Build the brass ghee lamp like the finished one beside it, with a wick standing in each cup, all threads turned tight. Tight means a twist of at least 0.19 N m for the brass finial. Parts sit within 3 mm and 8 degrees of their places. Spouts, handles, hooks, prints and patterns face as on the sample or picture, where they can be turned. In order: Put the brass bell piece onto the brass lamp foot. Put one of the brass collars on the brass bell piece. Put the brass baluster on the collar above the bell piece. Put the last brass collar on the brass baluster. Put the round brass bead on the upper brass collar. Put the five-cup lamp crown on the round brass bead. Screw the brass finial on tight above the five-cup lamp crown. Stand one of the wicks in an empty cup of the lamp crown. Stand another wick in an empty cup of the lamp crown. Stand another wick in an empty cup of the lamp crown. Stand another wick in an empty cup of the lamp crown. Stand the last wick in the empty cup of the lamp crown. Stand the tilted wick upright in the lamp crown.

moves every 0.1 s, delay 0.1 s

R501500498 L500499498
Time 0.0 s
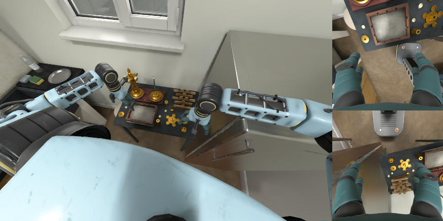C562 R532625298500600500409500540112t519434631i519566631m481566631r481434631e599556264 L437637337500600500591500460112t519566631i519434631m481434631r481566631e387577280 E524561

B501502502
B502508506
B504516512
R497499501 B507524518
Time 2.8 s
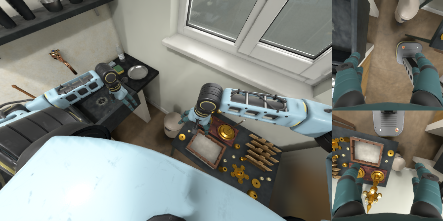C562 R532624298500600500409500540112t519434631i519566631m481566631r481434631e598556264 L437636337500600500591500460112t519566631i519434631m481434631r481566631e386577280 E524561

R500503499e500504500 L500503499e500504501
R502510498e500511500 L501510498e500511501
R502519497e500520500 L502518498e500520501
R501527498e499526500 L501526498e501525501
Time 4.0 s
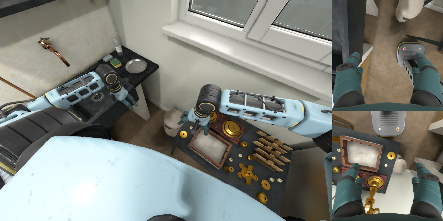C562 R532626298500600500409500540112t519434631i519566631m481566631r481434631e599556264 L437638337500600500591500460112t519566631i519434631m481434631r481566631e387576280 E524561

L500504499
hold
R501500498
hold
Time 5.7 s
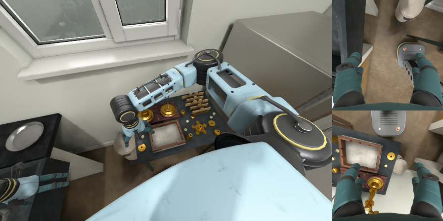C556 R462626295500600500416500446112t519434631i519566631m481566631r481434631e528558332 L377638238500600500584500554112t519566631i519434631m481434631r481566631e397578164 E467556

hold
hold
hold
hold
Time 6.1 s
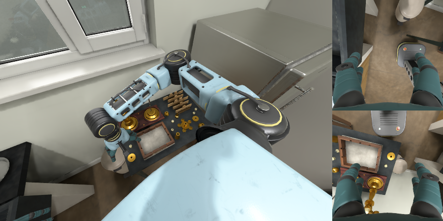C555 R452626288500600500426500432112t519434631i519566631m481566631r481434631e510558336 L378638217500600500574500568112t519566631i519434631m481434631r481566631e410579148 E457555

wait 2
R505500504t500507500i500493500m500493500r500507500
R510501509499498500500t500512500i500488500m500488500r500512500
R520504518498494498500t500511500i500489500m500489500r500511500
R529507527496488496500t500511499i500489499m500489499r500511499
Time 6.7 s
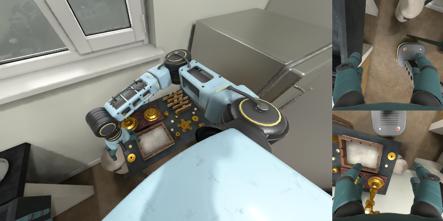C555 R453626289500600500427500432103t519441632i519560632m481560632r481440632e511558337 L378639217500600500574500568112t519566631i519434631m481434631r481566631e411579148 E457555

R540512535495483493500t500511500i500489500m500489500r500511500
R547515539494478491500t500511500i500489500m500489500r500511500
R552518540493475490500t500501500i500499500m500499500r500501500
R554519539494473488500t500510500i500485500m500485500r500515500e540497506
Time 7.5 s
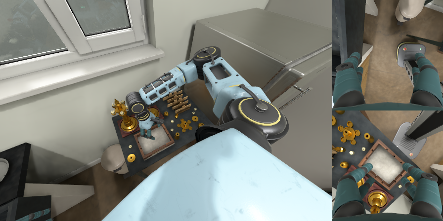C555 R484638313524597493471500404063t519461631i519540632m481540632r481460632e538559342 L378639217500600500574500568112t519566631i519434631m481434631r481566631e410579147 E457555

R554521530500469484500
R554521528501469484500
R554522526503469485500e511501499
R554522524504469485500
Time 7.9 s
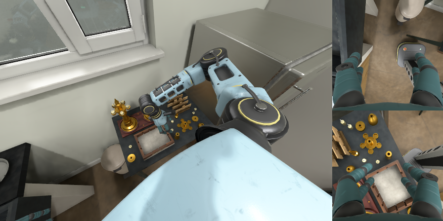C555 R503645325542591504509500400063t519460631i519540632m481540632r481460632e545560342 L378639217500600500574500568112t519566631i519434631m481434631r481566631e410579147 E457555

R554522523506469486500e515507497
R555523522507469486500e523514494
R557524520508470487500e532519490
R558524519508471488500e537520486
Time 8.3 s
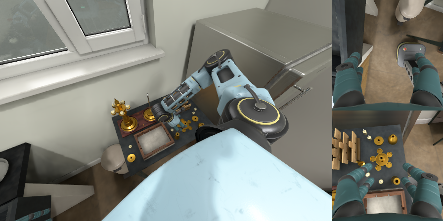C555 R522653334552582526545500411063t519460631i519540632m481540632r481460632e551562341 L378639217500600500574500568112t519566631i519434631m481434631r481566631e410579147 E457555

R558524517509473490500e542519482
R558524516509474491500e542515480
R559524515510476492500e540511479
R558524514509478494500e533507481
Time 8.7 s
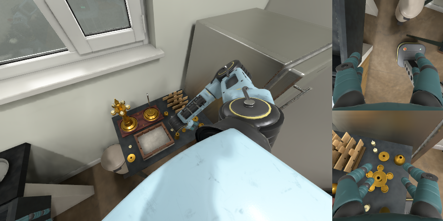C555 R542661341549571550572499430063t519460631i519540632m481540632r481460632e565568335 L377639217500600500574500568112t519566631i519434631m481434631r481566631e410579147 E457555

R553522511508482496500e526505483
R545519509506486497500e519503487
R534514507
R523510504
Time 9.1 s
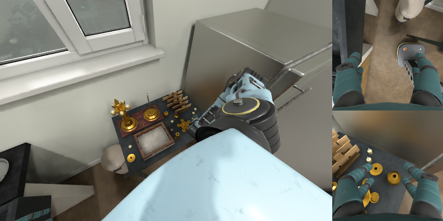C555 R561669346540563567586500448063t519460631i519540632m481540632r481460632e575571329 L377639217500600500574500568112t519566631i519434631m481434631r481566631e409579148 E457555

R512505502
R505502500500499500500
hold
hold
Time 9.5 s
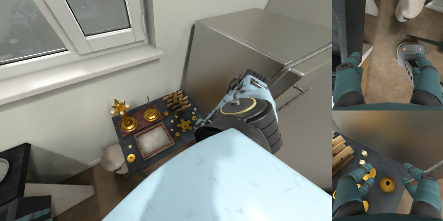C555 R567672347539562569587500451063t519460631i519540632m481540632r481460632e576571328 L377639217500600500574500568112t519566631i519434631m481434631r481566631e410579148 E457555

hold
R500503499
R500507499
R500515499
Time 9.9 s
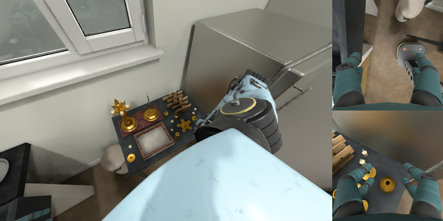C555 R566673347538562569587500452063t519460631i519540632m481540632r481460632e576571328 L377639217500600500574500568112t519566631i519434631m481434631r481566631e410579148 E457555

R500521499
R500524499
R500523499500501500500
R500518499
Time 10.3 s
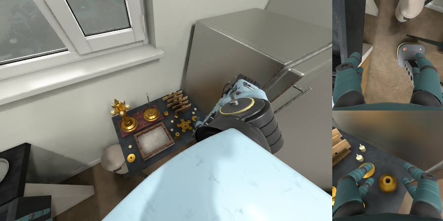C555 R566680347538561569587500452063t519460631i519540632m481540632r481460632e572576328 L377639217500600500574500568112t519566631i519434631m481434631r481566631e410579148 E457555

R500512499t500506500i500495500m500495500r500505500
R501506499t500512500i500489500m500489500r500511500
R501503499i500489500m500489500r500511500
Rt500509498i500486497m500486497r500514497
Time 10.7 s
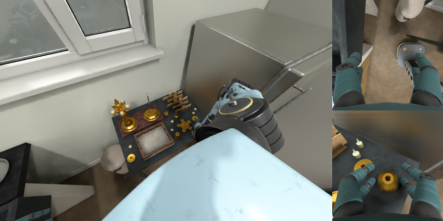C555 R566684347539561569587500451049t519468631i519534632m481534632r481466632e569580328 L377639217500600500574500568112t519566631i519434631m481434631r481566631e410579148 E457555

Rt500516495i500473491m500471491r500529491
Rt500522491i500465484m500459483r500540483
Rt500513495i500479491m500466488r500533488
Rt500487505i500519507m500495500r500505500
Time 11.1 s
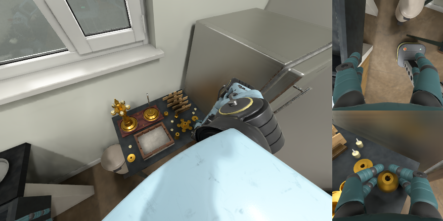C555 R566684347539561569587500451000t519489625i519504622m481532631r481469631e569580328 L377639217500600500574500568112t519566631i519434631m481434631r481566631e410579148 E457555

Rt500483507i500526510m500494500r500505500
Rm500493500r500506500
Rm500491499r500508499
Rm500490499r500509499
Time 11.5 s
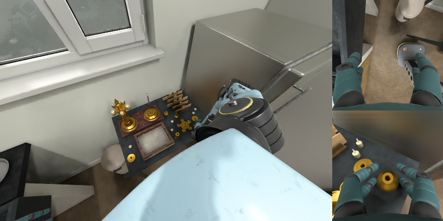C555 R566684347539561569587500451036t519473631i519525631m481533632r481467632e569580328 L377639217500600500574500568112t519566631i519434631m481434631r481566631e410579148 E457555

Rm500489499r500510499
Rm500488498r500511499
Rm500487498r500512498
Rm500486498r500513498
Rm500485497r500514498
Rm500484497r500515498
Rm500483496r500516497
Rm500482496
Rr500517497
Rm500481496r500518496
Rm500480495r500519496
Rm500479495r500520496
Rm500478495r500521495
Rm500478494
Rm500477494r500522495
R500497500m500476494r500523494
R500494500m500475493r500524494
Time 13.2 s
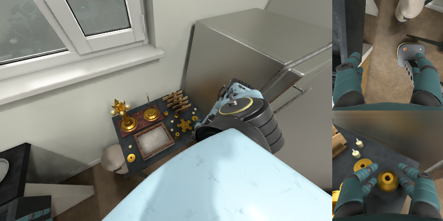C555 R566684347539561569587500451039t519473631i519528631m481532632r481468632e569580328 L377639217500600500574500568112t519566631i519434631m481434631r481566631e410579148 E457555

R501491500
R501490499m500475493r500524493
R501493499m500476493
hold
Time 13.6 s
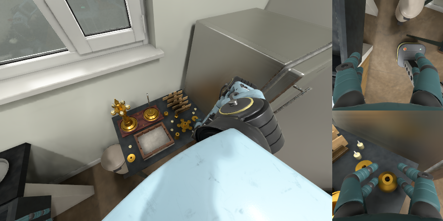C555 R566682347539562569587500451039t519473631i519528631m481527631r481472631e571578328 L377639217500600500574500568112t519566631i519434631m481434631r481566631e410579148 E457555

hold
Rm500481494
hold
Rm500484495r500517495
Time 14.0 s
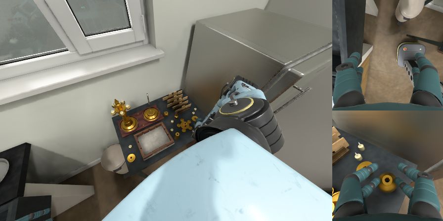C555 R566681347539561569587500451039t519473631i519528631m481523630r481475630e571578328 L377639217500600500574500568112t519566631i519434631m481434631r481566631e410579148 E457555

R500498500t500488499i500512500m500497498r500504498
R500492500t500476500i500524500m500513502r500489502
R501483500t500466500i500534500m500532504r500470504
R501473500t500473500i500529500m500539502r500462502
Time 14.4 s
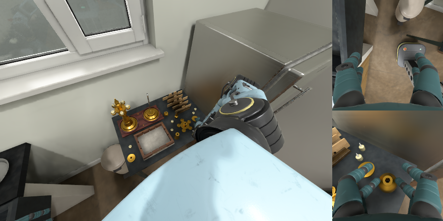C555 R566679347539562569587500451071t519456632i519542632m481529631r481471631e572577328 L377639217500600500574500568112t519566631i519434631m481434631r481566631e410579148 E457555

R501470499i500518499m500531499r500469499
R501474499m500517497r500482497
R501483499
hold
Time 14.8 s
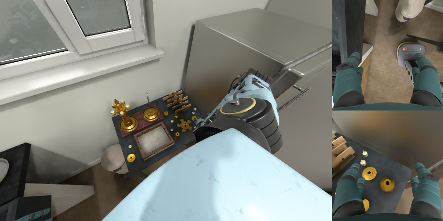C555 R566670347539562568587500451112t519434631i519565631m481564632r481436632e577570327 L377639217500600500574500568112t519566631i519434631m481434631r481566631e410579148 E457555

hold
hold
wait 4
R502500499
hold
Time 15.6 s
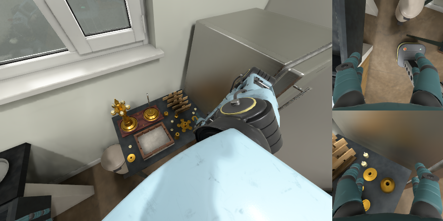C555 R566668347539561569587500451112t519434631i519566631m481565632r481435631e578568327 L377639217500600500574500568112t519566631i519434631m481434631r481566631e410579148 E457555

hold
hold
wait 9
R500500499499502501500t500507500i500493500m500494500r500507500
R499500499497506502500t500512500i500488500m500489500r500511500
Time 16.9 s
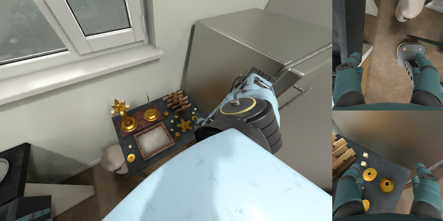C555 R567668347539561569587500451112t519434631i519566631m481565632r481435631e579568327 L377639217500600500574500568112t519566631i519434631m481434631r481566631e410579148 E457555

R499501499494512504500t500511500i500489500r500511500
R499503499491518507500t500510499i500489499m500490499r500510499
R499504500489523510500t500510499i500489499m500490499r500510499
R498504501488527512500t500511495i500489496m500490499r500510498
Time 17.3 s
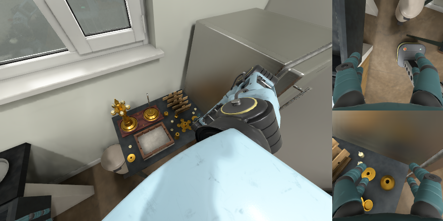C555 R566669346545569557578500438086t519449631i519551631m481552632r481448631e579567327 L377639217500600500574500568112t519566631i519434631m481434631r481566631e410579148 E457555

R498504501488529513500t500513488i500488489m500489492r500511491
R499504501488531515500t500507491i500493491m500487486r500513486
R500504501490531516500t500505492i500494492m500494491r500506491
R500504501492531517500t500503495i500495493m500495492r500505492
